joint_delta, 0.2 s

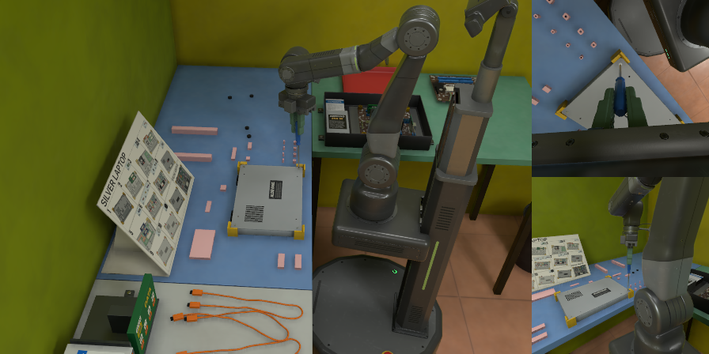R joints 2 2 107 6 77 -68, 325 -53 175, -8 11 -99, -89 44 12, 13. Torso joints 373. Base. Camera 95 1314 1151, 18 -74 -65, -97 -24 0

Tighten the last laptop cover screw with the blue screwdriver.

R499498502501499228491 B500500500
